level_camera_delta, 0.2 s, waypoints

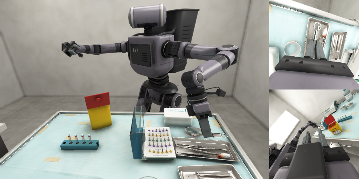R -363 91 927, 61 3 -79, -63 62 -47, 30. L 243 375 455, 21 93 -31, -18 -27 -95, 11. Camera 435, -3 37 93, 100 7 0

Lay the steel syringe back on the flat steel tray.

R500500499500500501500 L502514499500499500489
